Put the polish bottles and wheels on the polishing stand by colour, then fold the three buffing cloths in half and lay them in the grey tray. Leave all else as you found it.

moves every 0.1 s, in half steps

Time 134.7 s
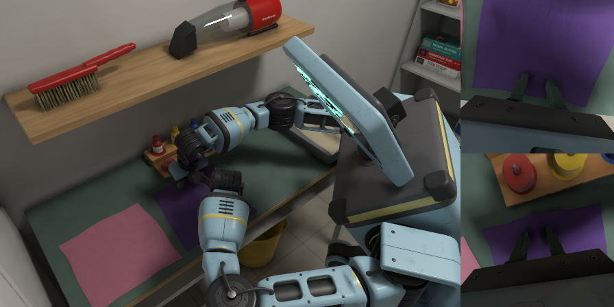C542 R465719456485596522582499557035e539667484 L491720419485597521583500556037e502669330

R499504501500500500500
hold
R500504500500500500493 L499504499500500500490
L499504499500500500490
L500504500
R499504501
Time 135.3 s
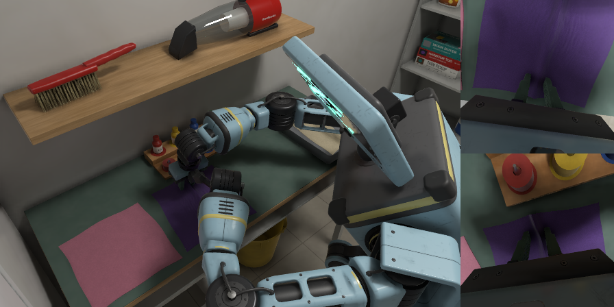C542 R465719456485596522582499558029e539667484 L491720419485597521583500556027e502669330

R499504501500500500490 L500504500500500500493
R499504501500500500490
hold
hold
R499504501500500500493 L499504501499500499490
L499504501499500499490
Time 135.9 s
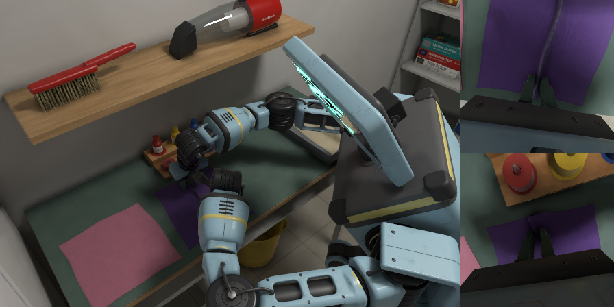C542 R465719456485596522582500558013e539667484 L491720419485597521583500556011e502669330

hold
hold
R500504500500500500493 L500504500500500500494
R500504500500500500493 L500504500500500500494
hold
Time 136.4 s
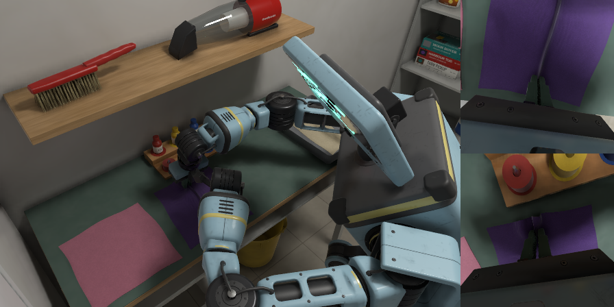C542 R465719457485596522582500558006e539667484 L491720419485597521583500556002e502669330

R499506499
hold
hold
hold
L499504499
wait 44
R499498499 L499496499
R499490499 L499488499
R499480499 L499476499
R500470500 L500468500
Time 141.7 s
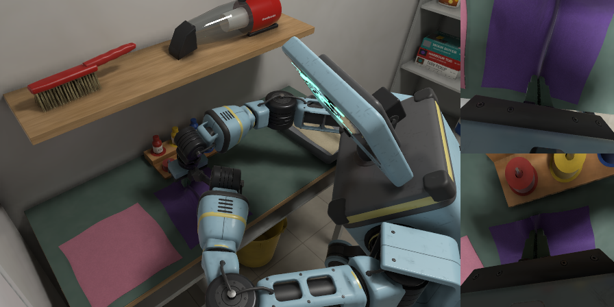C542 R465717456485596522582500558003e539666484 L491717419486597521583500556002e502668330

R500460500500500500495 L503460500
R500456500 L504456502
R503450500500498500500 L503450500
R503446500 L506446500500498500500
R503444500 L506442500
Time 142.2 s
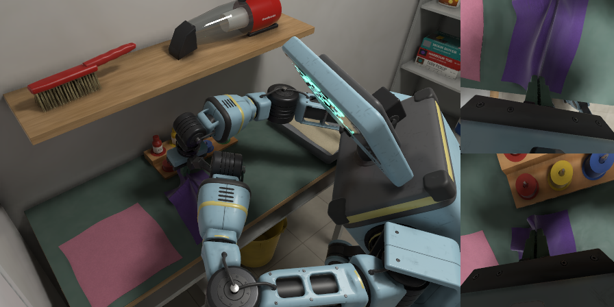C542 R465704456485596522581500559002e540659483 L492705419485597521582500557002e502662331

R503444497501498499500 L506444500500498500500
R503442497 L508442500e504462504
R506440497500496500500 L513440499500496500500
R509440495500496500500 L516440499500494500500
R507442496500496500500 L516442499
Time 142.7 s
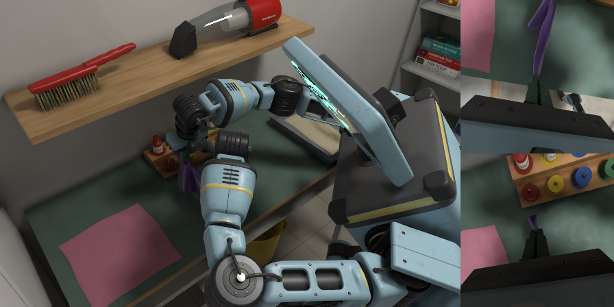C542 R467688455484596521579500561002e541651481 L494689419484597521580501560002e503653332

R507452496500496500500 L513452499499496499500
R506466497500496500500 L507466499
R501482499 L504482499
L501494499
hold
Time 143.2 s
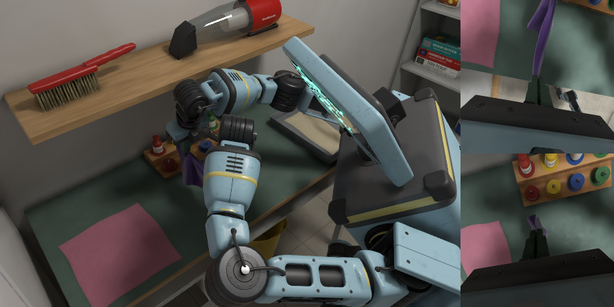C542 R468680454484597521578499563002e541647480 L496681419484597520579501561002e504648333

hold
hold
hold
hold
R500502503
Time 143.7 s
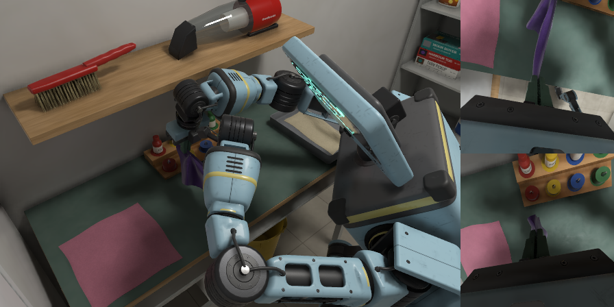C542 R468680455484596521578499563002e541647480 L496681419484597520579500561002e504649333

hold
hold
hold
hold
hold
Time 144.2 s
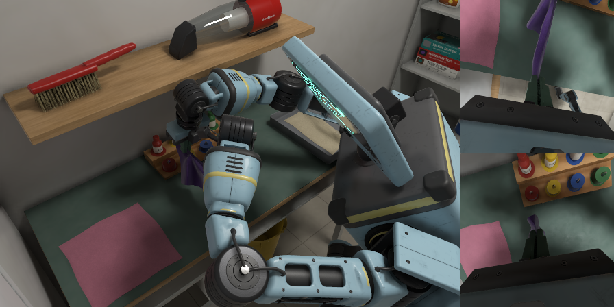C542 R468680455484597521578499563002e541647480 L496681419484597520579500561002e504649333

hold
hold
hold
hold
hold
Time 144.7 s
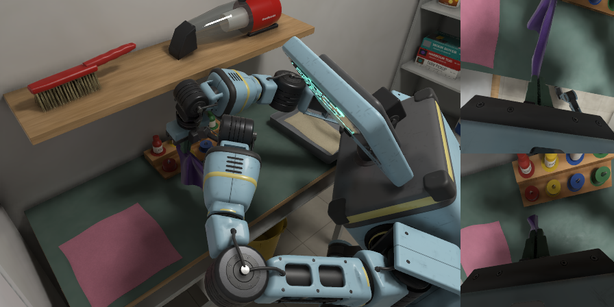C542 R468680455484597521578499563002e541647480 L496681419484597520579500561002e504649333

hold
hold
hold
hold
hold
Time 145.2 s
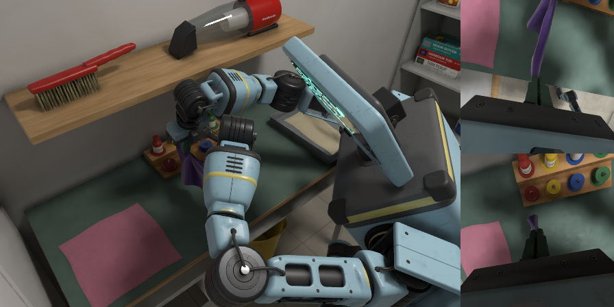C542 R468680455484597521578499563002e541647480 L496681419484597520579500561002e504649333

hold
hold
hold
hold
R500502500503500503500
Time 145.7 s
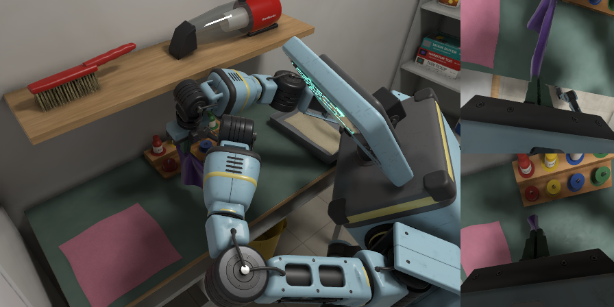C542 R468680455484597521578499563002e541647480 L496681419484597520579500561002e504649333

R500502500507500505500
R499500501508500506500
R499498501510500507500
R499500501511500509500
R499500501511500509500
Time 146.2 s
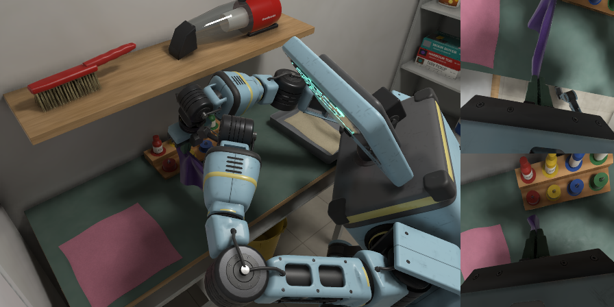C542 R468680455478593528578499563002e542646481 L496681419484597520579500561002e504649333

R498500504511500509500
R498500504511500509500
R499500501510500507500
R499500501505500506500
R499500501503500503500
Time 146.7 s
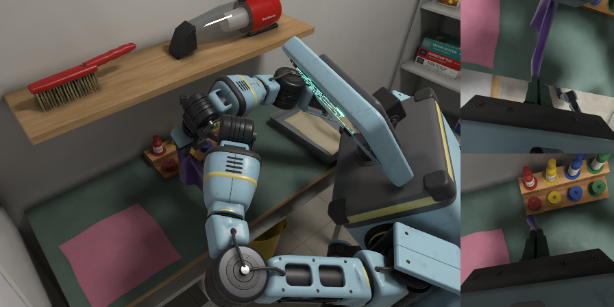C542 R468680455472589535578499563002e542646482 L496681419484597520579500561002e504649333

hold
hold
hold
hold
hold
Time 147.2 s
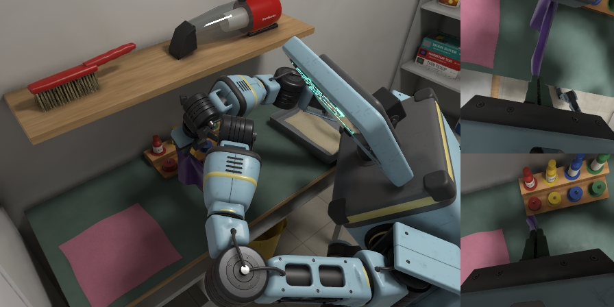C542 R468680455472589536578499563002e542646482 L496681419484597520579500561002e504649333

hold
hold
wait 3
B500499500
B498497500
B496494500
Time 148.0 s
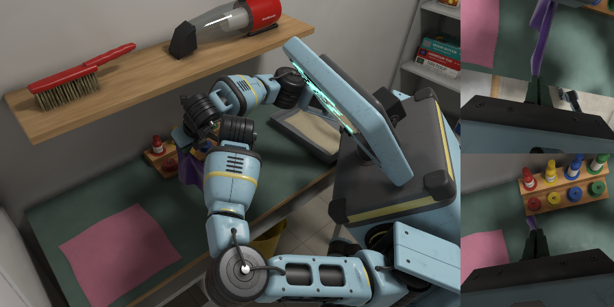C542 R468680456472589536578499563002e543646483 L496681419484597520579500561002e504649334

L503498500500500500500 B494491500
B492488500
L501500499 B490485500
B489482500
B487479500
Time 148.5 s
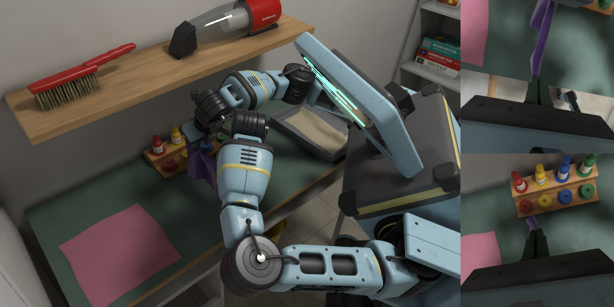C542 R476680462472589536578499563002e549646488 L504681426484597521579500561002e510649339

B485476500
B483473500
B482471500
B480469500
B479467500
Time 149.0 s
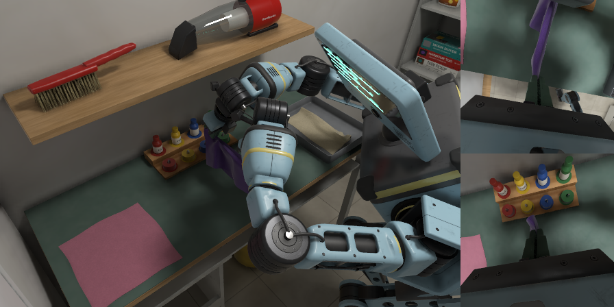C542 R489680474472589536578499563002e562646500 L518681438484597521579500561002e524649351

B478466500
B478465500
B477463500
B476462500
B475461500
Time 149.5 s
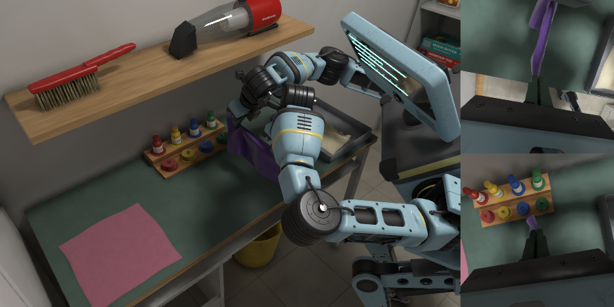C542 R508680489472589536578499563002e580646515 L536681453484597520579500561002e542649366

B475461501
B475461501
B476461500
B476462500
B476462500
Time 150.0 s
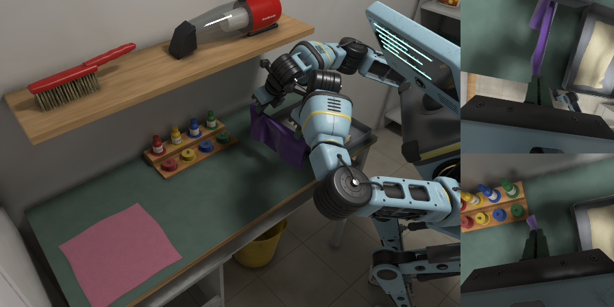C542 R527680506472589536578499563002e599646531 L555681469484597520579500561002e561649382

B476463500
B478465500
B479466500
B479468500
B480470500
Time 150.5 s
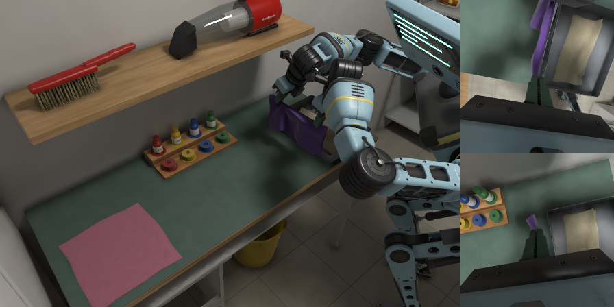C542 R544680520472589536578499563002e616646546 L572681484484597520579500561002e578649397

B482472500
B484474500
B485476500
B487479500
B489482500
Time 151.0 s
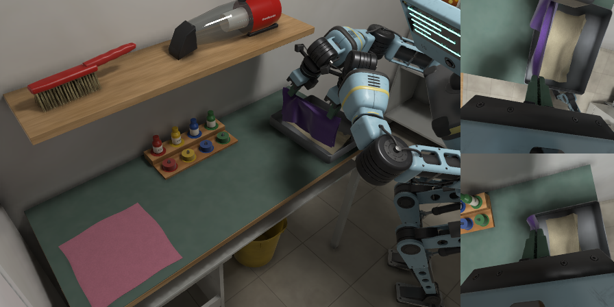C542 R556680530472589536578500563002e629646557 L584681494484597520579500561002e591649408

B491485500
B492488500
B494491500
B497495500
hold
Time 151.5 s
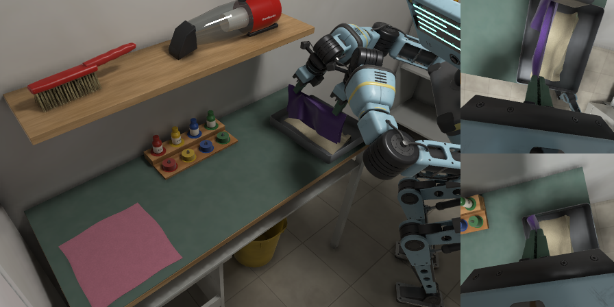C542 R560680534472589536578500563002e634646561 L588681498484597520579500561002e596649412

hold
hold
hold
hold
hold
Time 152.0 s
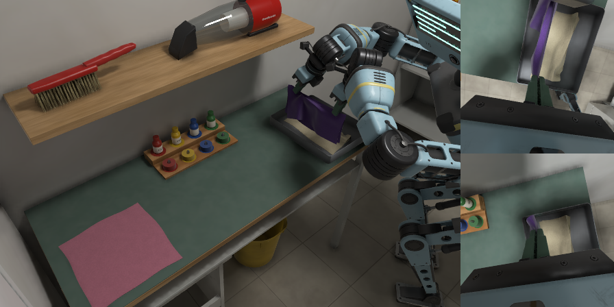C542 R560680534472589536578499563002e634646561 L588681498484597520579500561002e596649412

R500500500 L500500500
hold
hold
R498506504 L500506503
R497514508 L498514507
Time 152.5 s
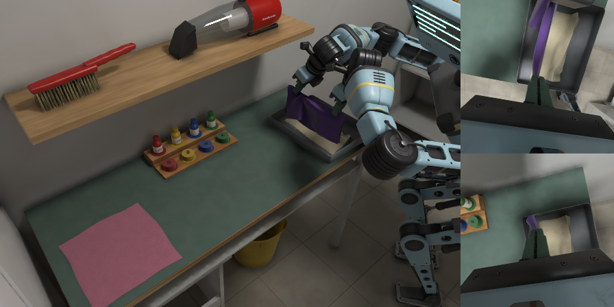C542 R560681534472589536578499563002e634646562 L588682498484597520579500561002e596649413

R497524514 L498524510
R496528517 L501530513499500501500
R502530517498500504500 L505530514497500503500
R506530516497500506500 L508530514496500504500
R509528516495500507500 L509528513494500505500
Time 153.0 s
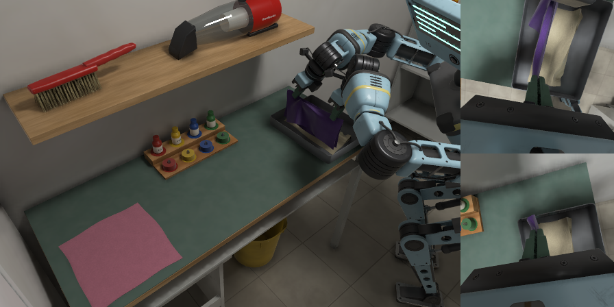C542 R560688538469589534578503563002e635650568 L589689502481597518579504561002e595652416

R511526515494500505500 L512526513495500507500
R514524515494500505500 L516524512495500507500
R518522513495500507500 L519522512494500505500
R519520512495500507500 L521520514494500505500
R519520515495500507500 L519520512494500505500
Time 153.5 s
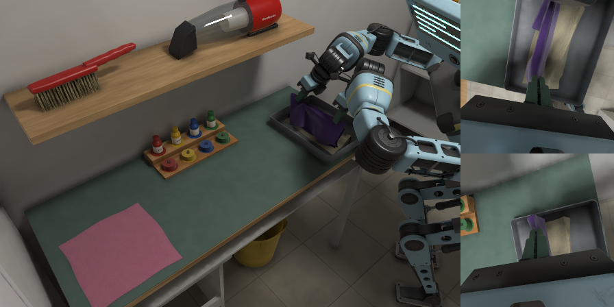C542 R565695542464588530577510562002e638654578 L593695505476596514579511561002e594652422

R519520515494500505500 L521520511493500507500
R519520515493500507500 L521520514494500508500
R521520514494500508500 L522520512494500508500
R521522514494500508500 L522522512494500508500
R521524514494500508500 L522522512494500508500
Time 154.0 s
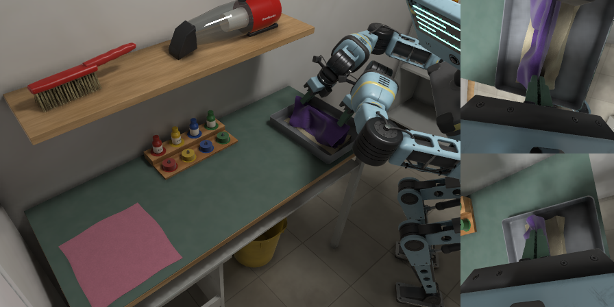C542 R570700545458587525576519562002e643658589 L599701509468594509577521560002e594652429

R521524514493500510500 L522522512491500508500
R522524512493500510500 L523522514491500508500
R521522514493500507500 L523522514494500508500
R521522514493500507500 L521522511494500508500
R519522512493500510500 L518522511491500508500
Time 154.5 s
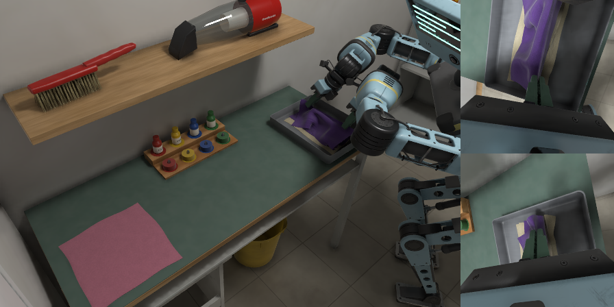C542 R576706548451585519574529560002e649663598 L605707512460592503575531558002e595653439

R519520512493500510500 L519522512491500508500
R518520513493500510500 L519520512494500508500
R516520512493500510500 L518520511494500508500
R515520511494500508500 L518518511494500508500
R514516509494502505500 L514514509493500507500
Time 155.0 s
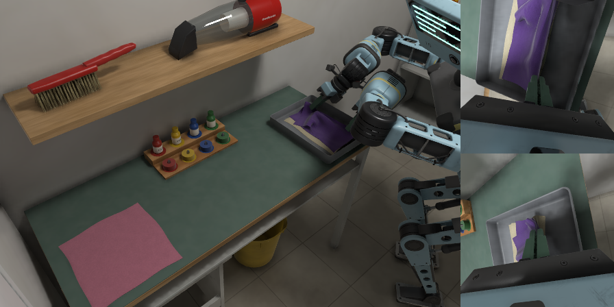C542 R581712552444582514571539558002e656668606 L609713515453588497573540556002e598653449

R510510507496500504500 L511510506494500505500
R506504503497500503500 L506506503
R501502501
hold
hold
hold
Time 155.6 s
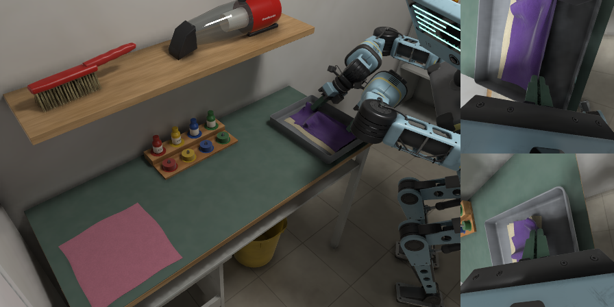C542 R582713552443581512571541557002e658669608 L610714516452587495572543555002e599654452

R500500500501500501517
hold
hold
hold
R501500501
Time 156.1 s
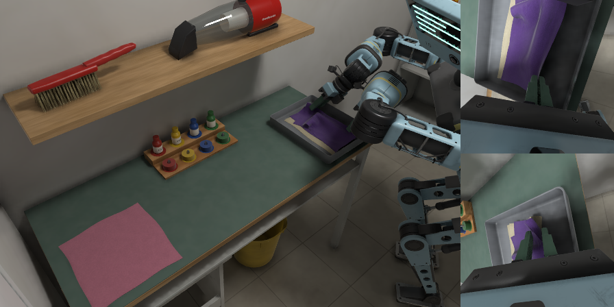C542 R582713552442581513571542557019e658669608 L610714516452587495572543555002e599654452

R504500504
R510498507
R514496509
R516494512
R515490513500500497500
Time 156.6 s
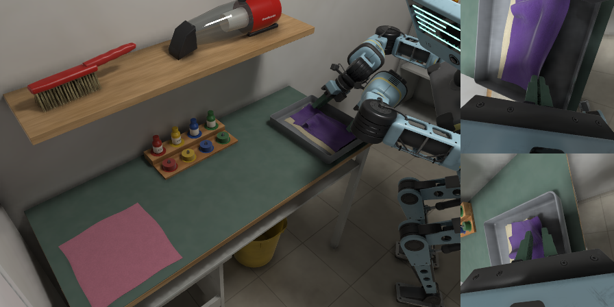C542 R585712555442581513571541557019e661669610 L610714516452587495572543555002e599654452

R511484512502498490500
R505472506504498483500
R497462500505496479497
R488464492505496476500
R477474483507498475500
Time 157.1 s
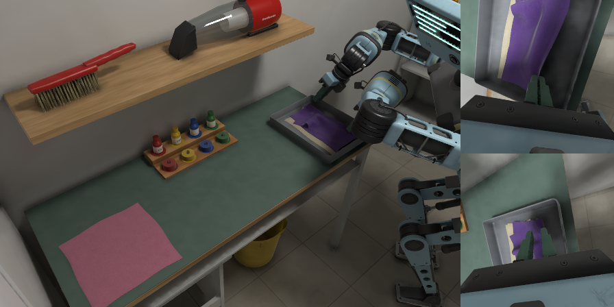C542 R585704555457589514575526560016e658663607 L610713516452587495572543555002e599654452

R460488471508498473494
R446498462508498473490
R442502461508500473500
R446502462508500476495
R459500470506500480500
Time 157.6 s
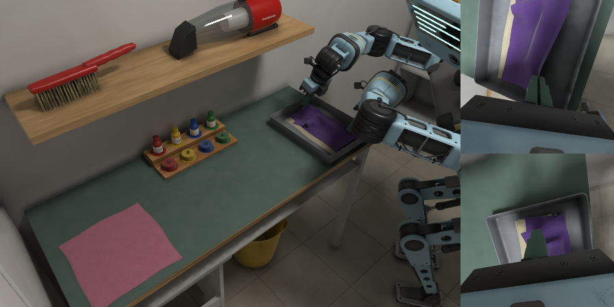C542 R571703545480596520578503562000e641658586 L610714516452587495572543555002e599654452

R471500480505500487500
R485500492
R496500498500500500500
hold
hold
